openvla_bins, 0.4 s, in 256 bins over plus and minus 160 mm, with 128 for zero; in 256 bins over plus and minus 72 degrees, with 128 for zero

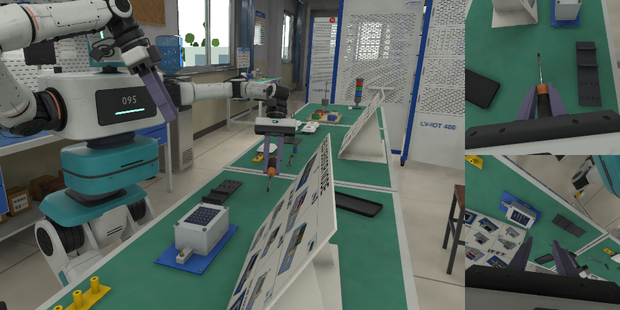R -150 -99 825, 43 86 29, -5 -29 95, 48. L 123 47 1064, -11 97 -20, -98 -7 18, 26. Base. Camera 427, 1 -96 -29

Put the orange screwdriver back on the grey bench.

128 128 128 128 128 128 97 135 154 143 118 146 136 0 128 128 128
